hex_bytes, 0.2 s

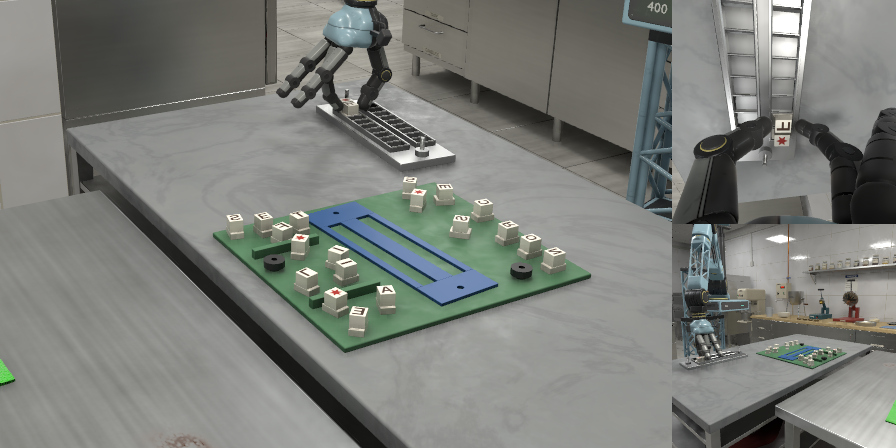R 41 649 1936, -7 100 -5, -89 -9 -44, 30, tips 0 -28 176, 30 123 159, 0 25 178, -30 124 157. Camera 702, 1 42 91, 100 -2 0

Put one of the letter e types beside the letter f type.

80F807760800800800CED80080080080080F7F3800800800800800800
